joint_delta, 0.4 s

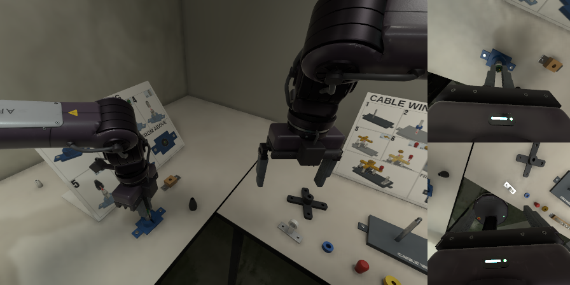R joints 146 35 -117 110 -84 45 157, 416 -154 1018, 0 0 -100, 0 -100 0, 110. L joints 130 37 -129 112 -67 24 -126, 457 185 861, 0 1 -100, 97 -26 0, 13. Torso joints 580. Base. Camera 143 0 1307, 81 0 -58, 0 -100 0

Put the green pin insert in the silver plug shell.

L501501500501500498501517 B500500500
